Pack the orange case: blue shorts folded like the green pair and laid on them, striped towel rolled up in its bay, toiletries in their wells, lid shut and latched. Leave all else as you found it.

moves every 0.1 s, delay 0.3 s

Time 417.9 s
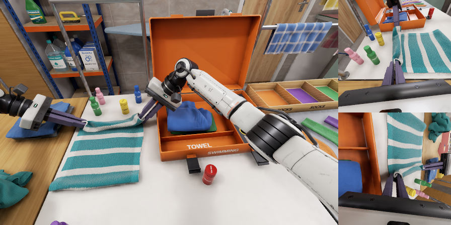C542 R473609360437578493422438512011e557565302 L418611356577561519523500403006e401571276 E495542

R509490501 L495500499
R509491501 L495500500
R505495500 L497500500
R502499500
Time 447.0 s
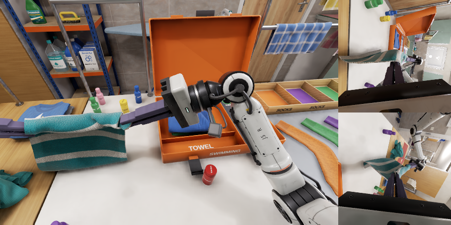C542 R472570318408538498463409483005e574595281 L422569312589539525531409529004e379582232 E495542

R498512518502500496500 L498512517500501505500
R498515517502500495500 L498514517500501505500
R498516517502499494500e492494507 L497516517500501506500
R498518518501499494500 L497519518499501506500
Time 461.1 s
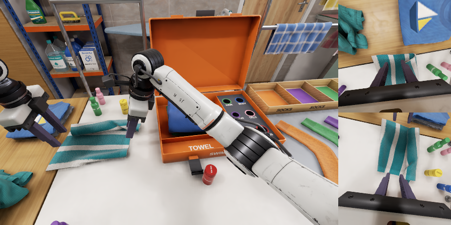C542 R466604340467594503489493599034e545571297 L409604333510599509489492599046e380562259 E495542

R486509480497500504500 L508510481498500497503
R489509484497500504500 L507511485497500497500
R492509489498500504500 L505511491498500496500
R496508495498500503500 L502509495
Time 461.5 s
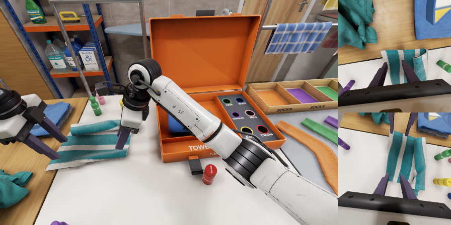C542 R460605330460591498488497599039e544577294 L414605323516599506489496599052e376562252 E495542

R498507498499500501503 L500507499
R500507500 L500507500
R500507500 L500507500
R500507500 L500506500
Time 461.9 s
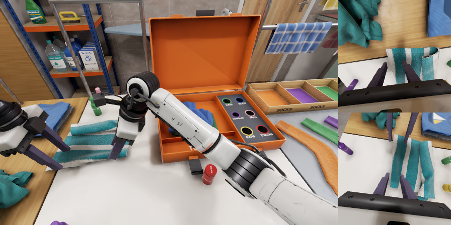C542 R455609323454589494488500599039e544581291 L416611317521598503489500599055e374563248 E495542

R500506500 L500505500
R500506500 L500505500
R500506500 L500504500
L500503500
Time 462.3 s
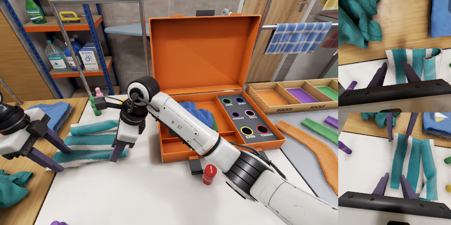C542 R455612323454589494488500599042e544583291 L416613317521598503489500599055e374564248 E495542

L500501500
L500500500499500500500
hold
hold
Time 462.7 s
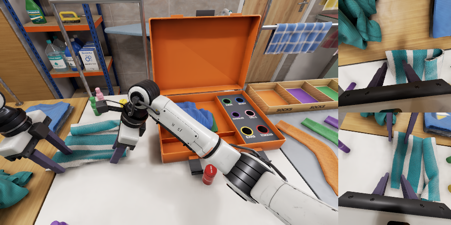C542 R455614323454589494488500599042e545583290 L416615317521598503489500599055e374565247 E495542

R499500501500500500497 L500501501500500500495
R499500502500500500494 L500501502500500500491
L500501503
R500500501 L500501503500500500486
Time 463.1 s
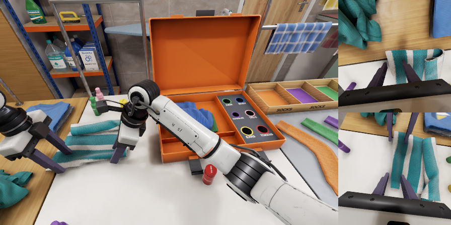C542 R455614323454589494488500599042e545583290 L416615317521598502489500599055e375565248 E495542

R500500502 L500500502
R500500502500500500494 L500500502500500500493
L499501503
R499500501500500500496 L499501503500500500497
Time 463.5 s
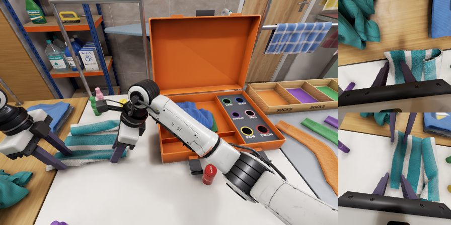C542 R455614324454589494488500599036e545583290 L416615318521598502489500599041e375565249 E495542

R499500502 L500500503
R500501502500500500497 L500500503500500500494
R500501502 L499501503
R500500502500500500497 L499501502500500500497
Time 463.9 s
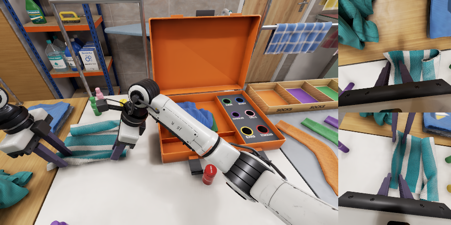C542 R455614325454589494488500599026e544583291 L416615319521598502489500599031e375565249 E495542

L500500503
R500500501500500500497 L500500503500500500494
R500501502 L500501503
R500500502500500500497 L500501502500500500496
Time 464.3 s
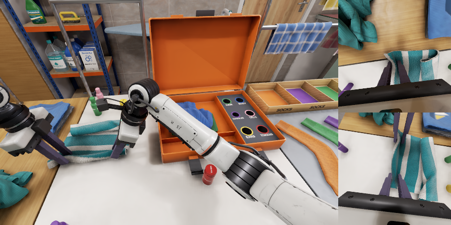C542 R455614325454589494488500599021e544582291 L416615320521598502489500599022e376565250 E495542

R499500502 L500500502
R499501501500500500495 L500500502500500500495
R500500501 L500500502
R500500502500500500496 L500500502
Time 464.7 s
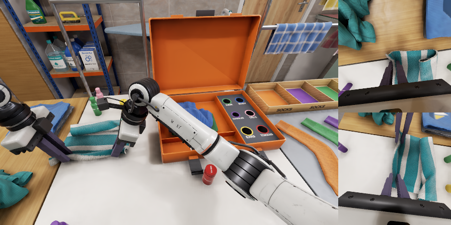C542 R455614326454589494488500599015e544582291 L416615321521598502489500599013e376565251 E495542

hold
R500500501 L499500501500500500495
R500500502 L499499501
R500500502 L500499502500500500495
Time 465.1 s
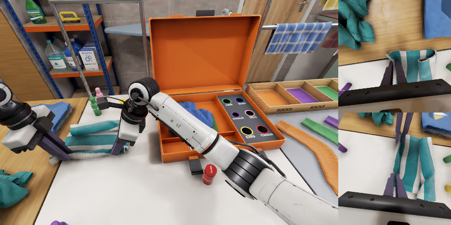C542 R455614327454589494488500599007e544581291 L416615322521598502489500599011e377565252 E495542

L500499501500500500495
R500499500
L500499500
R500499500
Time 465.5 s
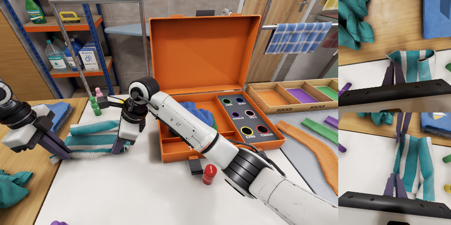C542 R455614327454589494488500599007e544581291 L416615323521598502489500599006e377565253 E495542

hold
hold
hold
R500497501 L500497501
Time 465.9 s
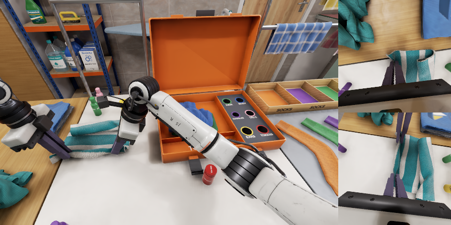C542 R455614327454589494488500599007e544581292 L416614323521598502489500599006e377565253 E495542

R500494502501500500500 L501493501
R501493503502500500500 L501492502499500500500
R501492503 L501492502
R500492504501500500500 L500491503499500500500
R500491504e497497501 L500490504
